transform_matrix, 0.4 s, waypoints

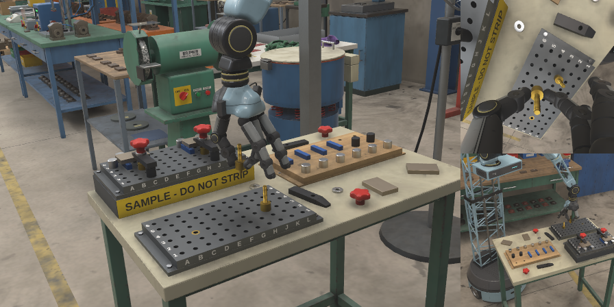R 674 301 137, 0 -1 -100, -100 -6 0, 19, tips 0 -23 175, 30 100 174, 0 20 177, -30 98 176. Camera -29 1169 570, 60 -72 -35, -78 -63 -6
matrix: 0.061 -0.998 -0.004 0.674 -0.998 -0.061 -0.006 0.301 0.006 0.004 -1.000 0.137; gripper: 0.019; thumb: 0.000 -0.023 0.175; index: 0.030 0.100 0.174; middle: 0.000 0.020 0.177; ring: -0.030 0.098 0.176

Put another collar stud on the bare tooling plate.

matrix: 0.534 -0.846 0.005 0.674 -0.846 -0.534 0.003 0.416 0.000 -0.006 -1.000 0.114; gripper: 0.004; thumb: 0.000 -0.013 0.172; index: 0.030 0.101 0.174; middle: 0.000 0.004 0.171; ring: -0.030 0.098 0.175
